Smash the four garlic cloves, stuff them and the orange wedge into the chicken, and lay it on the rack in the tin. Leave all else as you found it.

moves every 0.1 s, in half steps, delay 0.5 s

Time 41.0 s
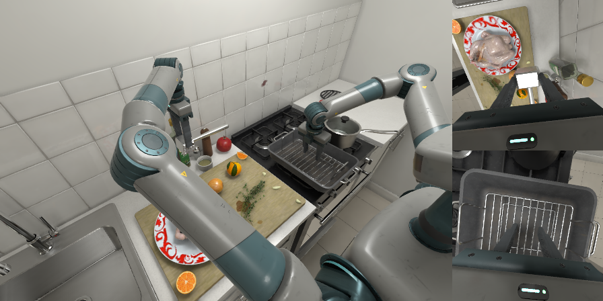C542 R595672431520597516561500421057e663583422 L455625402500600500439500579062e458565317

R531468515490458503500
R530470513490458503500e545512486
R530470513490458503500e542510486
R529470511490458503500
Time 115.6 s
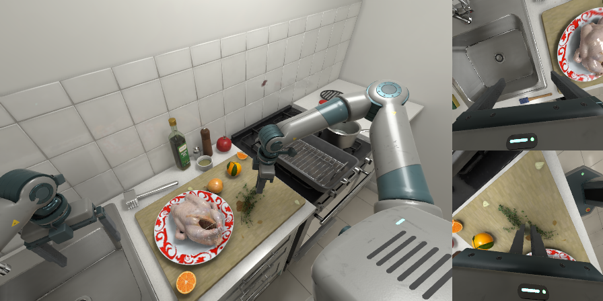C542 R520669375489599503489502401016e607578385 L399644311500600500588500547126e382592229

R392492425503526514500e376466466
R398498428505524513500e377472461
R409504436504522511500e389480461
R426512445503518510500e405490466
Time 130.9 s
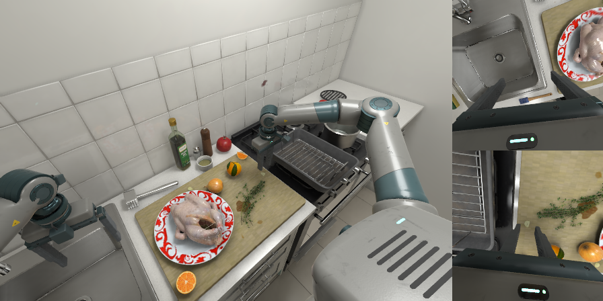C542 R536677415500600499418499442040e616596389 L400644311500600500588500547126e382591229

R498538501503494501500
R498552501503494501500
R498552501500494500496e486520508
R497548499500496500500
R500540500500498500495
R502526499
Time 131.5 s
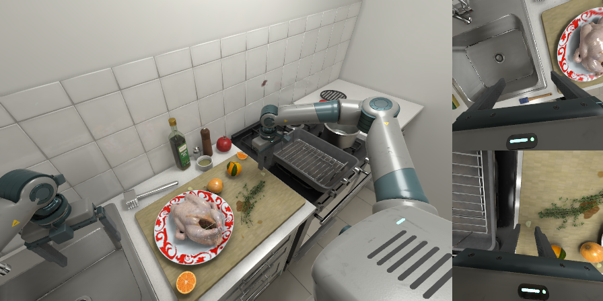C542 R536679416500600500419500441036e616598389 L400644311500600500588500547126e382591229

hold
hold
hold
hold
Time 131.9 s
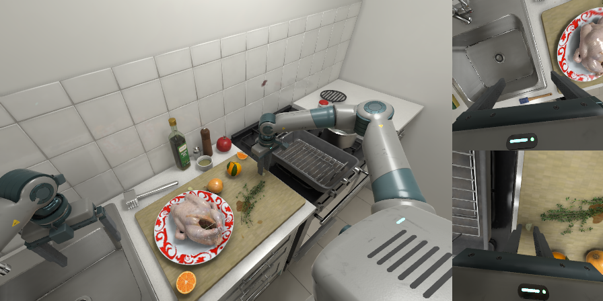C542 R535689416500600500421500439026e614601390 L400644311500600500588500547126e382591229

R501500497500500500496
L502498499
R502500499500500500496
hold
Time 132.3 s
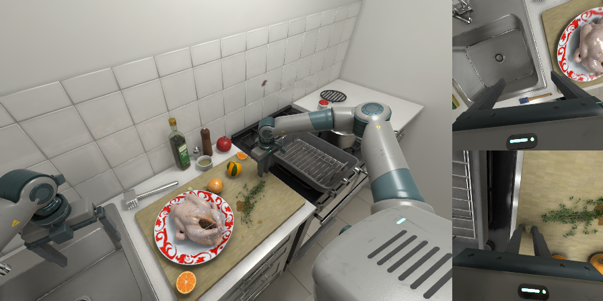C542 R536691416500600500421500439027e614602391 L400644311500600500588500547126e382591229

R502500499500500500496
hold
R502500499501500502496
hold
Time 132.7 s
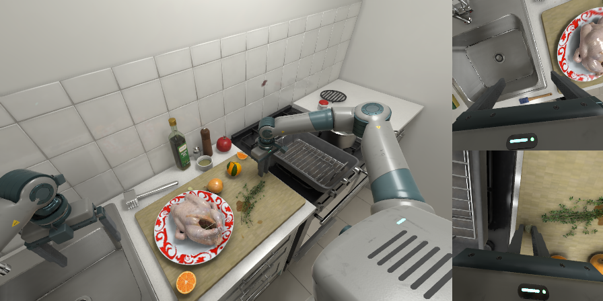C542 R535691416500600500421500439018e614602391 L399644311500600500588500547126e382591229

R502500499500500500496
hold
hold
R496474493
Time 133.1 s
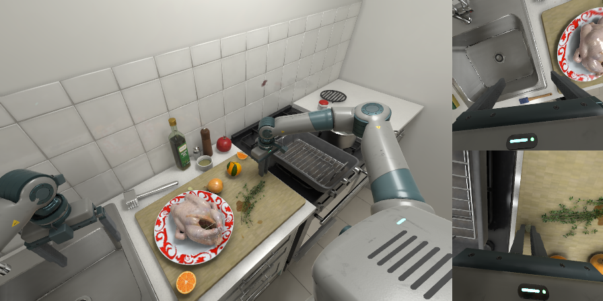C542 R536691416500600500421500439015e614602391 L399644311500600500588500547126e382591229

R489450483503498501500
R469434460505494504500
R449438437506488506500
R434442418507486508500e467462498
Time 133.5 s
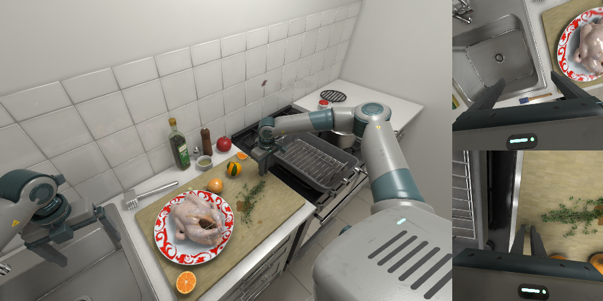C542 R536691416500600500421500439015e614602391 L399644311500600500588500547126e382591229

R424444409507484508500e455458497
R422444404508484510500e448456497
R422442404508484510500
R422442404508486510500
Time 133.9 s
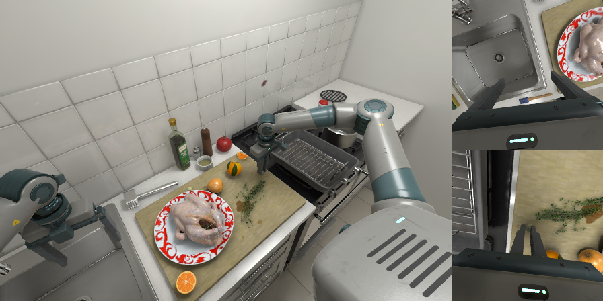C542 R531682410498600503423500436015e614597390 L400644311500600500588500547126e382591229

R422444404508486510500
R422446404507484508500
R421450402508484510500e422456486
R420462401506484510500e415460483
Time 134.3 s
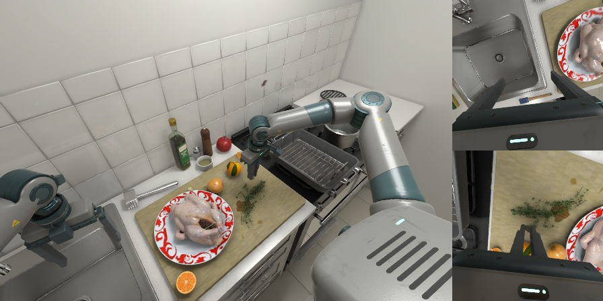C542 R516672394492599508430500429015e605589389 L399644311500600500588500547126e382591229

R418474397506484510500
R415486396506484510500
R415494396506484510500
R419498403506484510500e401486475
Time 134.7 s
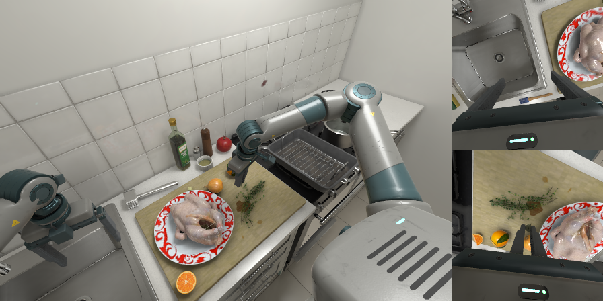C542 R501662377487598512437501423015e592581388 L399644311500600500588500547126e382591229

R427502410504486511500e410488474
R443516426503488510500
R458534445501492506500
R478550469
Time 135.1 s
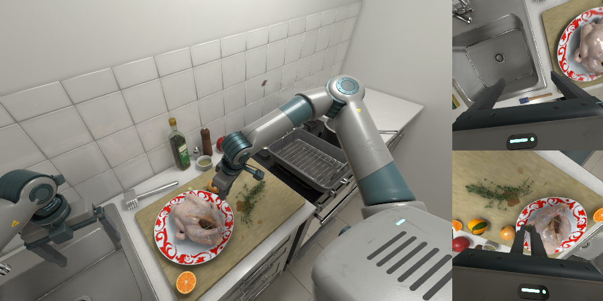C542 R485659359480597515444501417015e575576384 L399644311500600500588500547126e382591229

R492554486501498502500
R500538496
hold
hold
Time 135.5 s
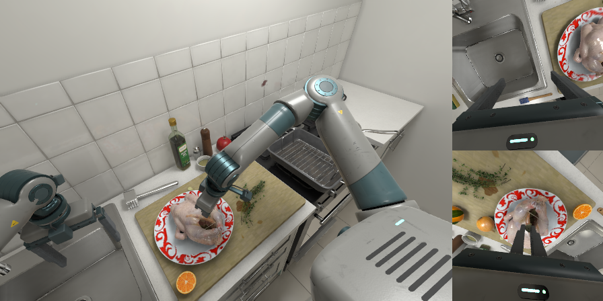C542 R474662345474595515451500413015e560575380 L399644311500600500588500547126e382591230

hold
hold
R503500501498500501510
R503500501498500501509
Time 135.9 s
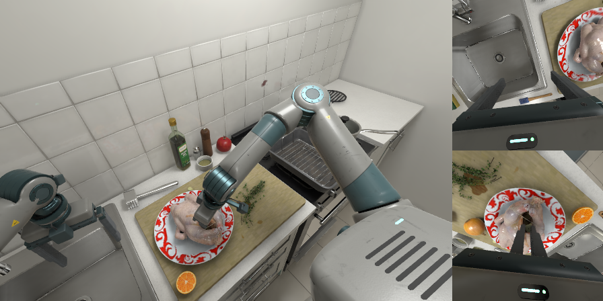C542 R472669343473595515452500412015e556579381 L399644312500600500588500547126e382591230

hold
hold
hold
hold
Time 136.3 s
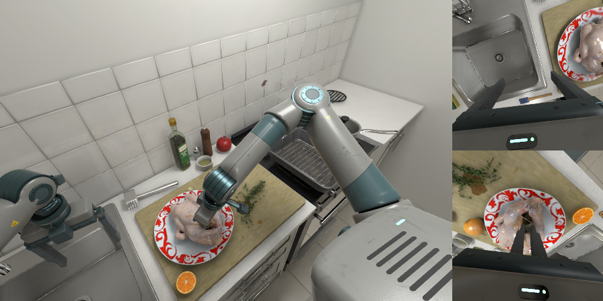C542 R472669343473595515452500412024e556579381 L399644311500600500588500547126e382591229

R503494501
R503472501
R499448507500500500503
R490442531498506497500
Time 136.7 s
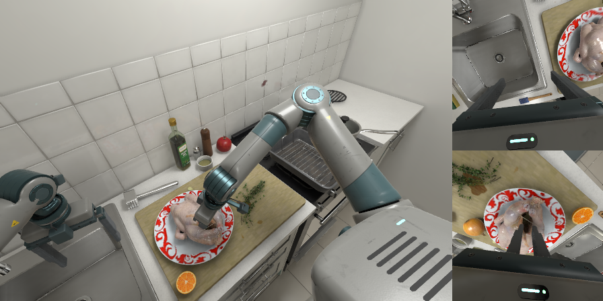C542 R472669343473595515452500412024e556579381 L399644311500600500588500547126e382591230

R477452561496510493504e508490498
R465472590492514490500e497510502
R456486607491516489503e485524506
R454496615490518487500e473534506
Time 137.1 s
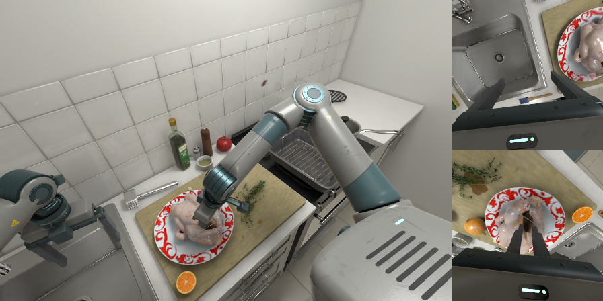C542 R472665344473595515452500412027e557577380 L399644311500600500588500547126e382591230

R455500617490520487505
R455500617491520489500
R456502614491520489500
R457518608491520489500
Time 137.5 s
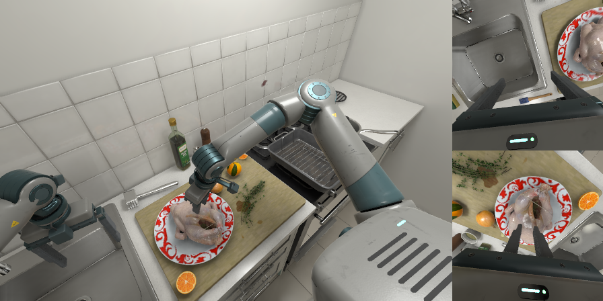C542 R466659358479597513445499416034e558577381 L399644311500600500588500547126e382591230

R461540599490520487500
R469562577491518489500
R479576553492518490503
R488574532496514493500
